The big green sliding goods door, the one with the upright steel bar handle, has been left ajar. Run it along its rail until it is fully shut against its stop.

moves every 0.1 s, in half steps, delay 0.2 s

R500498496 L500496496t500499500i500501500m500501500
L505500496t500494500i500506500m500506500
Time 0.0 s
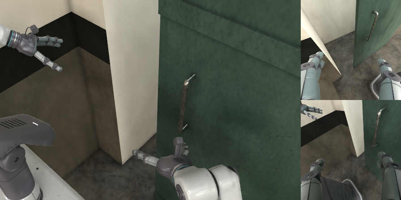C547 R505689373472555579596519521126t500425646i512574647m488574647e550729274 L410683477579558519519506402126t500575645i512426647m488426647e326716414

L513508498t500488500i500512500m500512500
L526520498501500498500t500488500i500512500m500512500
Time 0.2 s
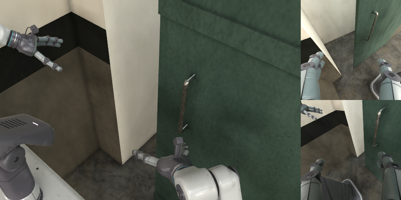C547 R505689373472555579596519521126t500425646i512574647m488574647e550729274 L411683477579558519519506402126t500575646i512427647m488427647e326716414

L540530494t500490500i500511500m500511500
L556542494500500496500t500493500i500511500m500511500
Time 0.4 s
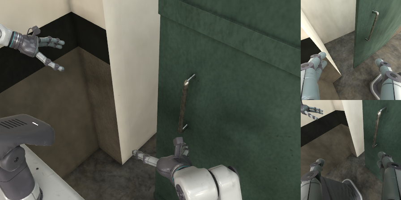C547 R505689373472555579596519521126t500425646i512574647m488574647e550729274 L412685478579558519519506402115t500567646i512435647m488435647e326717414

L567552493t500495500i500511500m500511500
L576556489498502495500t500495500i500511500m500511500
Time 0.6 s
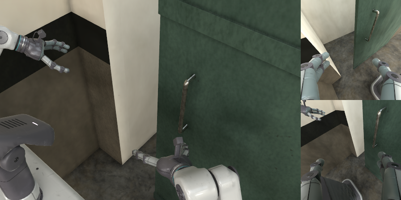C547 R505689373472555579596519521126t500425646i512574647m488574647e550729274 L417689477580557519519506402103t500561646i512441647m488441647e327718413

L580556487t500494500i500511500m500511500
L581556485500500496500t500493500i500511500m500511500
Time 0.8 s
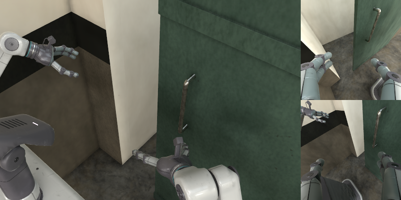C547 R505689373472555579596519521126t500425646i512574647m488574647e550729274 L426695477581556519519505402093t500558646i512447647m488447647e327720413

L582556483501500494500t500492500i500511500m500511500
L581554480501500494500t500491500i500505500m500505500
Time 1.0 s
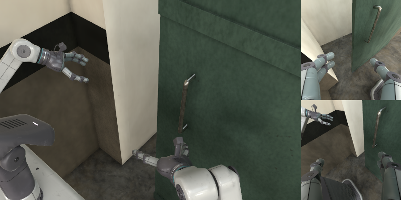C547 R505689373472555579596519521126t500425646i512574647m488574647e550729274 L435702476582555518518504402084t500555646i512454647m488454647e329721413

L583554477499500493500t500491500i500505500m500505500
L584548475t500491500i500504500m500504500
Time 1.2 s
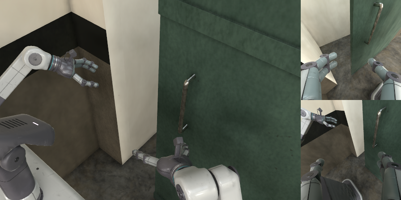C547 R505689373472555579596519521126t500425646i512574647m488574647e550729274 L444709474583553518518504402073t500550646i512460647m488460647e330723414

L584548475500502496500t500492500i500503500m500503500e537522516
L583548472501502494500t500498499i500505499m500505499e546532511
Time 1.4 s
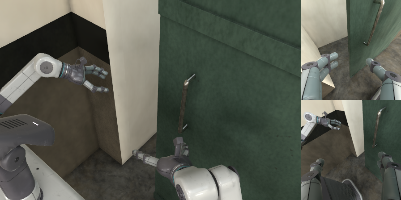C547 R505689373472555579596519521126t500425646i512574647m488574647e550729274 L453715472584551517518503402066t500545646i512461647m488461647e333724415

L584546471499500493500t500490498i500510498m500510498e550534509
L585544469t500498500i500501500m500501500e556536510
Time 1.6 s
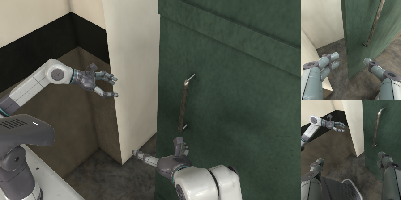C547 R505689373472555579596519521126t500425646i512574647m488574647e550729274 L463720469585550517518503402059t500540646i512463647m488463647e337726417

L583542468500500496500t500498500i500498500m500498500
L585540464498502495500i500495501m500495501
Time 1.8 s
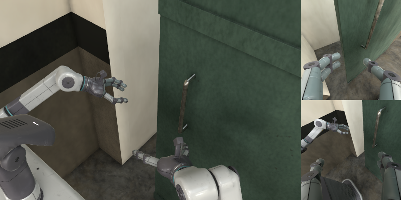C547 R505689373472555579596519521126t500425646i512574647m488574647e550729274 L472726466586548517518502402051t500537645i512468646m488468646e342730418

L586536463498502495500
L587534461500500496500e570538493
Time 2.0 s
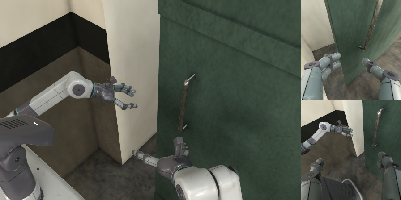C547 R506689373472555579596519521126t500425646i512574647m488574647e550729274 L482731463587547516517502402053t500536645i512466646m488466646e348734418

L586532458500500496500e573538487
L582526458500500496500e569532485
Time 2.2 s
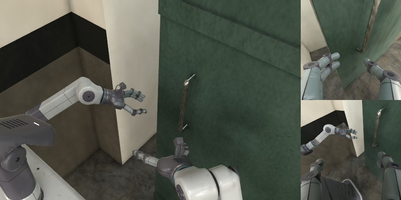C547 R506689373472555579596519521126t500425646i512574647m488574647e550729274 L492735459588545516517501401055t500537645i512465647m488465647e355738419

L575520459500500496500e564526487
L560514464500500496500e552520487
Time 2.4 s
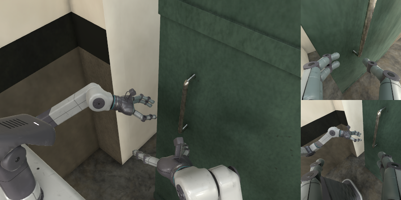C547 R506689373472555579596519521126t500425646i512574647m488574647e550729274 L502739454589544515517501401055t500537645i512465647m488465647e363742417

L548510471e544516490
L535504478499500497500
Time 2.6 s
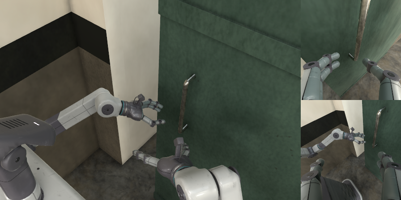C547 R506689372472555579596519521126t500425646i512574647m488574647e550729274 L510741450589542515517501401055t500537645i512465647m488465647e371745416

L522500485
L512500491
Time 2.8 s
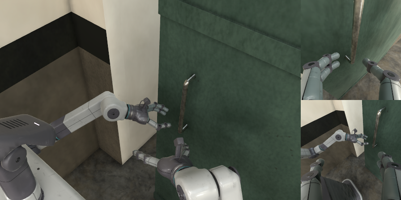C547 R506689372472555579596519521126t500425646i512574647m488574647e550729274 L515742447590541515517500401055t500537645i512465647m488465647e375747414

hold
hold
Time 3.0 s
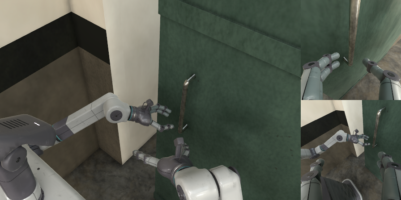C547 R506689372472555579596519521126t500425646i512574647m488574647e550729274 L517742446590541515517500401055t500537645i512465647m488465647e378748414

hold
hold
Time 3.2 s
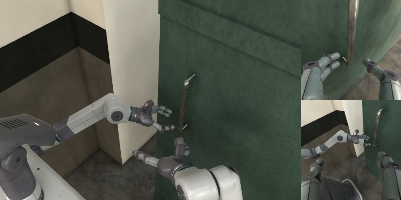C547 R506689372472555579596519521126t500425646i512574647m488574647e550729274 L518743446590541515517500401055t500537645i512465647m488465647e379748414

hold
L496494500
hold
L496496498
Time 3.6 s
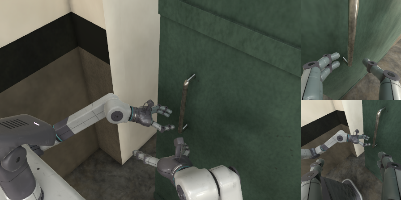C547 R506689372472555579596519521126t500425646i512574647m488574647e550729274 L517742446590541515517500401055t500537645i512465647m488465647e378748414

hold
hold
L507502499t500497500i500503500m500503500
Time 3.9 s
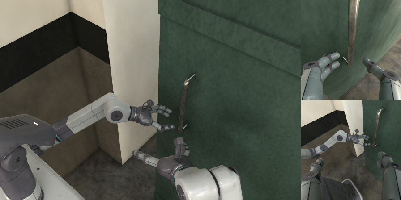C547 R506689372472555579596519521126t500425646i512574647m488574647e550729274 L517742446590541515517500401055t500537645i512465647m488465647e378748414

L516506500500498500500t500495500i500505500m500505500
L529510502500494500500
L538514505501490498500t500495500i500505500m500505500
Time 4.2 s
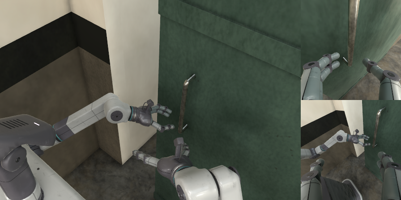C547 R506689372472555579596519521126t500425646i512574647m488574647e550729274 L518743446590541515517500401055t500537645i512465647m488465647e379748414

L543516505501490498500t500495500i500505500m500505500
L544516503500492500500t500495500i500505500m500505500
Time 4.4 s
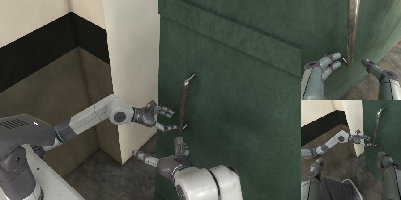C547 R506689372472555579596519521126t500425646i512574647m488574647e550729274 L521744446590541517519500402048t500533645i512468647m488468647e382748413

L538514505500492500500t500495500i500505500m500505500
L533512506500492500500t500495500i500505500m500505500
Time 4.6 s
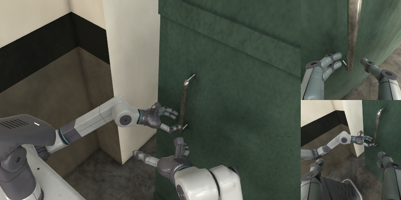C547 R506689372472555579596519521126t500425646i512574647m488574647e550729274 L526746447589541521522500403043t500531645i512470647m488470647e386749412

L523508503500494500500t500495500i500505500m500505500
L515504501500496500500t500495500i500505500m500505500
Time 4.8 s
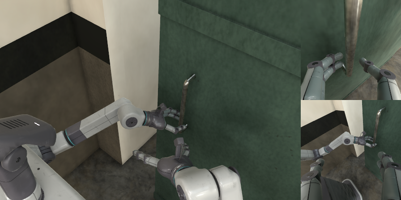C547 R506689372472555579596519521126t500425646i512574647m488574647e550729274 L531748448588541523525500403037t500528645i512473647m488473647e391750411

L506500501t500495500i500505500m500505500
L501498503t500495500i500505500m500505500
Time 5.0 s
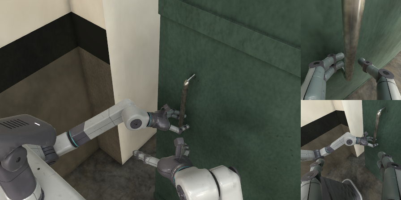C547 R506689372472555579596519521126t500425646i512574647m488574647e550729274 L534749448588541525527500404031t500525645i512476647m488476647e394750410

Lt500495500i500505500m500505500
L499498502t500495500i500505500m500505500
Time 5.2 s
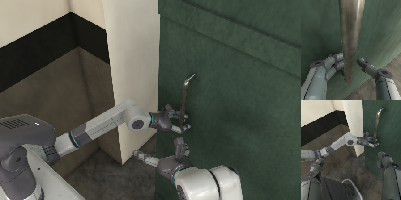C547 R506689372472555579596519521126t500425646i512574647m488574647e550729274 L535750449588541526528500404026t500522645i512479647m488479647e395750410

Lt500495500i500505500m500505500
L499496502t500495500i500505500m500505500
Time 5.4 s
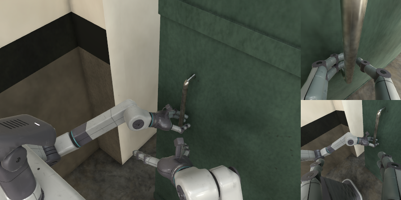C547 R506689372472555579596519521126t500425646i512574647m488574647e550729274 L535750449588541526528500404020t500519645i512482647m488482647e396750410

L499496502t500495500i500505500m500505500
Lt500495500i500505500m500505500
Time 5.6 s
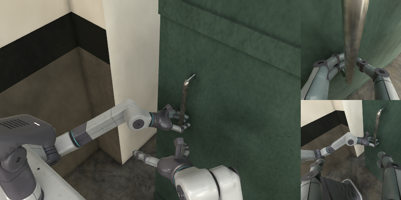C547 R506689372472555579596519521126t500425646i512574647m488574647e550729274 L535750449588541526528500404014t500516645i512484647m488484647e396750410

Lt500495500i500505500m500505500
Lt500495500i500505500m500505500
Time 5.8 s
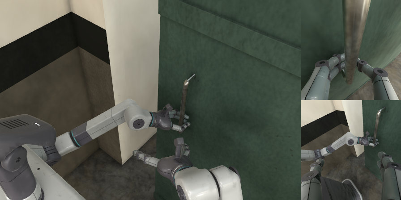C547 R506689372472555579596519521126t500425646i512574647m488574647e550729274 L535750450588541526528500404009t500513645i512487647m488487647e396750410

Lt500495500i500505500m500505500
Lt500498499i500502499m500502499
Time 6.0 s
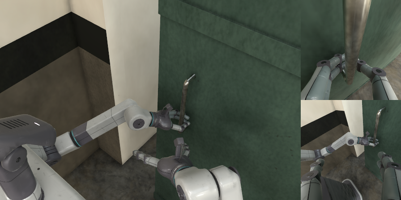C547 R506689372472555579596519521126t500425646i512574647m488574647e550729274 L535750450588541526528500404003t500510645i512490647m488490647e396750410

L497498501t500490495i500509496m500509496
L493498505t500481490i500515493m500515493e500502496
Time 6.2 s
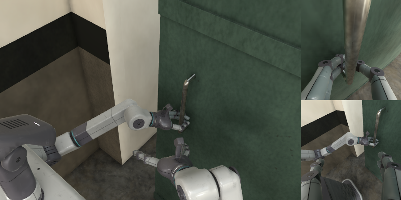C547 R506689372472555579596519521126t500425646i512574647m488574647e550729274 L535750450588541526528500404000t500507645i512492647m488492647e396750410

L485496510t500476486i500519490m500519490
L480496516500498500500t500483490i500513494m500513494
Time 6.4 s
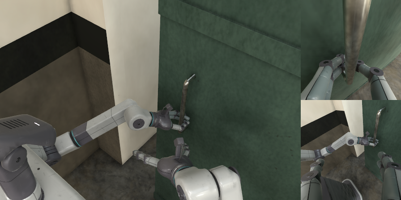C547 R506689372472555579596519521126t500425646i512574647m488574647e550729274 L535750450588541526528500404000t500506644i512494646m488494646e396750410

L475496521t500478486i500515492m500515492
L471496525
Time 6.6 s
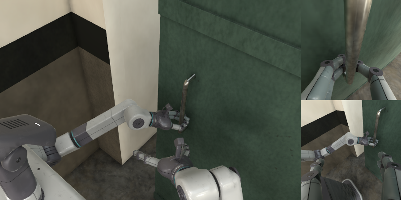C547 R506689372472555579596519521126t500425646i512574647m488574647e550729274 L535750450588541525528500404000t500504644i512499644m488498645e396750410

L465496527500498500500
L460496531i500512493
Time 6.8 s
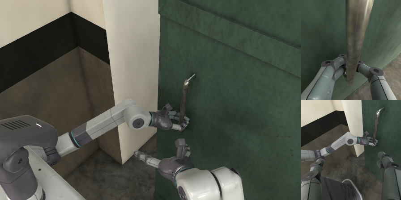C547 R507689372472555579596519521126t500425646i512574647m488574647e550729274 L535750450587541526529500404000t500505644i512500644m488499644e395750410

L457496533502498501500
L453496536
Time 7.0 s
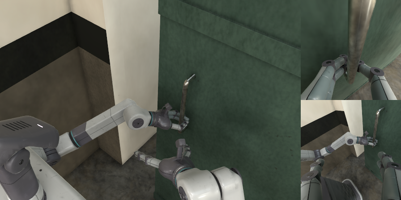C547 R507689372472555579596519521126t500425646i512574647m488574647e550729274 L534750451587541526529500404000t500507645i512502643m488500644e394750410

L451498540500498500500
L448498542
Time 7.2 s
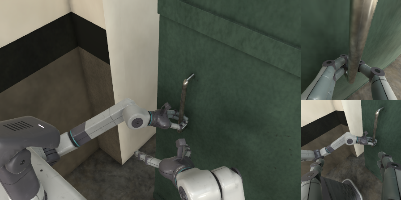C547 R507689372472555579596519521126t500425646i512574647m488574647e551729275 L533750452587541527530500405000t500508645i512503643m488501644e393750410

L445498543500498500500
L444498545
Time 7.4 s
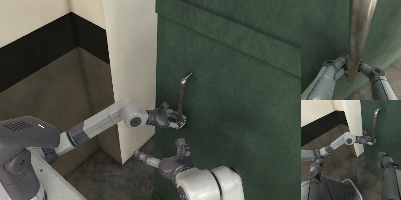C547 R506689372472555579596519521126t500425646i512574647m488574647e551728275 L531750454587541528531500405000t500508645i512503643m488501644e392750410

R495496502 L444498545
L440496547500498500500e466492513
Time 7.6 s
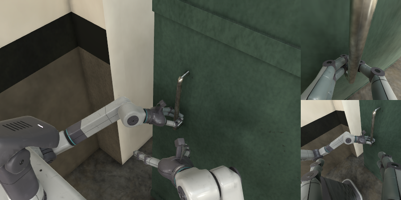C547 R506689372472555579596519521126t500425646i512574647m488574647e551728275 L528750456587540529532500405000t500508645i512503643m488501644e389750411

L439496549e465492510
L435498553499498502500e459488517
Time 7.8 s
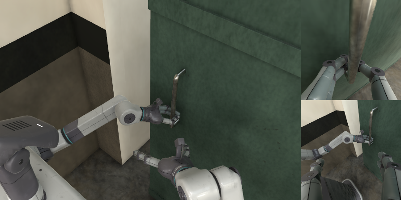C547 R506689372472555579596519521126t500425646i512574647m488574647e551729275 L525750459587540530532500405000t500508645i512503643m488501644e386749412

L431498556499496502500e456486517
L426496560500496500500e452486517
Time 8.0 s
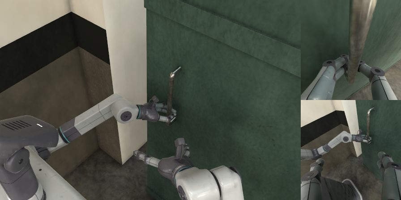C547 R506689372472555579596519521126t500425646i512574647m488574647e550729275 L521750462586540531533500406000t500508645i512503643m488501644e384749412

L419496565500496500500e449484518
L414498570502496501500e448480517
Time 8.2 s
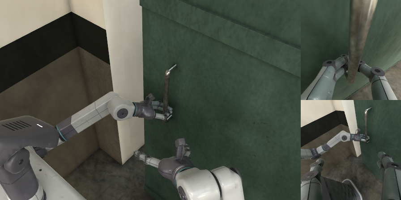C547 R506689372472555579596519521126t500425646i512574647m488574647e550729275 L517750466586541532535500406000t500508645i512503643m488501644e380748414

L410496574502496501500e448478517
L406496576500496500500t500472484
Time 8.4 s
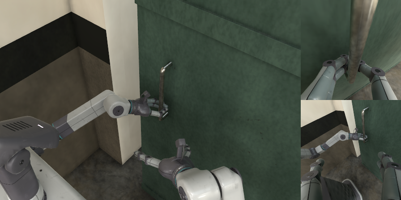C547 R507689372472555579596519521126t500425646i512574647m488574647e551729275 L512750470585540533536500407000t500509645i512504643m488501644e376747415

L401498581500494500500
L401496583499494502500
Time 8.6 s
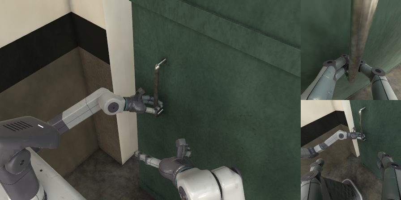C547 R507689372472555579596519521126t500425646i512574647m488574647e551728275 L506750475585540534538500407000t500510645i512505642m488501644e372746415

L404496580499496502500
L406496576500496500500e459480508
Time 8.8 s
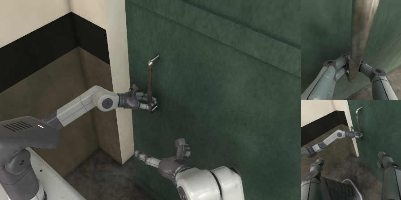C547 R506689372472555579596519521126t500425646i512574647m488574647e551729275 L499750481584540536540500408000t500511646i512505642m488502644e367744417

L411496572500496500500
L416496566502496501500
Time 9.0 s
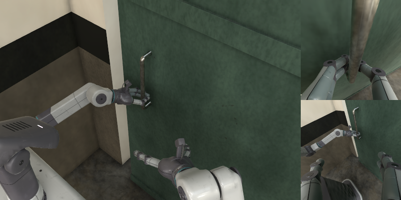C547 R506689372472555579596519521126t500425646i512574647m488574647e551729275 L491750488583541538541500409000t500510645i512505642m488502644e362741418

L423496563500494500500
R496498500 L429496555
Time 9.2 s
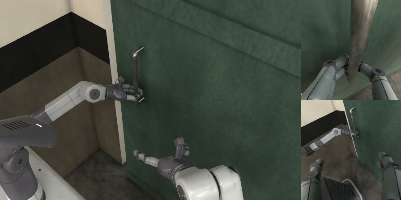C547 R506689372472555579596519521126t500425646i512574647m488574647e551729275 L483750495583540539543500410000t500509645i512505642m488501644e359740418

R496498500 L439496549500496500500
L444496545t500475486m500514492
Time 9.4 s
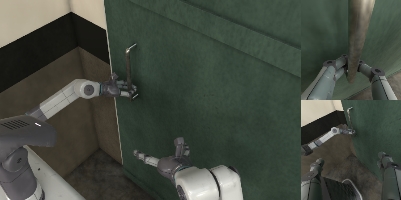C547 R506689372472555579596519521126t500425646i512574647m488574647e550729275 L476750500582540541545500411000t500508645i512505642m488500644e355738418

L449496540500498500500m500514491e494496499
L452496538500496500500e496498500
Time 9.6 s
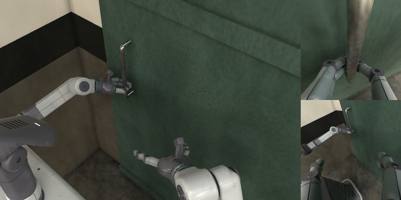C547 R506689372472555579596519521126t500425646i512574647m488574647e550729274 L471750505581540543546500411000t500506644i512504642m488500644e354737418

L453496536e495496502
L457496533m500514492e495496502
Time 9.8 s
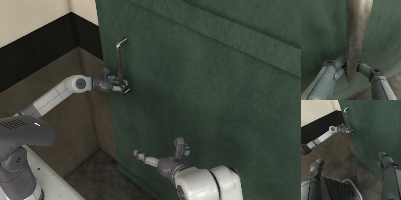C547 R506689372472555579596519521126t500425646i512574647m488574647e550729274 L467750509581540543547500412000t500506644i512504642m488500644e353737418

L458496532500496500500m500513492e496494503
L460496531
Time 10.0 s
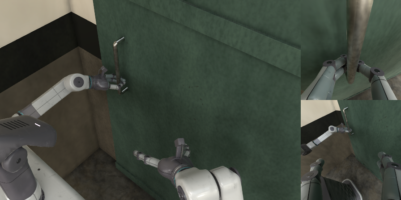C547 R506689372472555579596519521126t500425646i512574647m488574647e550729274 L464750511580540544548501412000t500507644i512504642m488500644e352737418

R495496502 L461496529
L461496529
